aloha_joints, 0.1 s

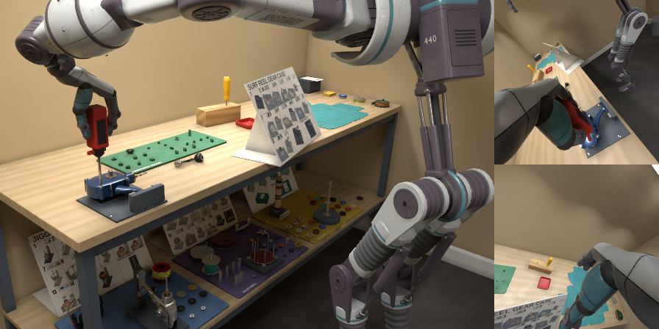R joints 119 21 -62 112 70 -114 81, 597 66 567, 0 0 -100, 100 0 0, 119, tips 21 -14 152, 30 130 154, 6 130 155. L joints 84 114 -87 81 138 -82 -111, 255 827 219, -2 4 -100, -38 92 4, 36, tips 22 -28 153, 29 -84 154, 6 -84 154. Torso joints 498. Base. Camera -923 989 584, 83 -42 -37, -44 -90 3
[1.471, 1.984, -1.516, 1.407, 2.415, -1.427, -1.934, 0.30, 0.022, -0.028, 0.153, 0.029, -0.084, 0.154, 0.006, -0.084, 0.154, 2.085, 0.361, -1.090, 1.956, 1.223, -1.991, 1.409, 1.00, 0.021, -0.014, 0.152, 0.030, 0.130, 0.154, 0.006, 0.130, 0.155, 0.498, 0.000, 0.000, 0.000]

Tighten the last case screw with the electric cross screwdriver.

[1.471, 1.976, -1.525, 1.400, 2.414, -1.424, -1.943, 0.17, 0.024, -0.063, 0.143, 0.030, -0.062, 0.147, 0.006, -0.075, 0.151, 2.086, 0.358, -1.091, 1.952, 1.222, -1.991, 1.408, 1.00, 0.021, -0.014, 0.152, 0.030, 0.130, 0.154, 0.006, 0.130, 0.155, 0.498, 0.000, 0.000, 0.000]
